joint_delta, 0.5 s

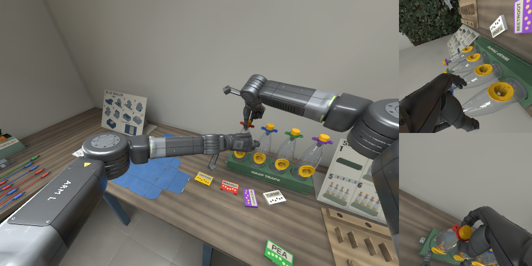R joints 105 29 -103 72 68 -79 77, 639 -223 294, 0 0 -100, 85 -53 0, 33, tips 15 22 124, 23 70 125, 6 70 125, -10 41 59, -21 40 53. L joints 85 5 -101 75 31 -10 -18, 583 -201 235, 86 -35 -37, 38 92 0, 86, tips 15 4 124, 23 -97 126, 6 -97 125, -10 -40 66, -21 -39 59. Torso joints 360. Base. Head 0 36. Camera 84 -2 648, 80 0 -59, 0 -100 0

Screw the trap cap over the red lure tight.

R500517504511509534445485t500509498i499495499m500494499r500502497l500501498 L500500500500500500500501t500500500i500500500m500500500r500500500l500500500 E501500
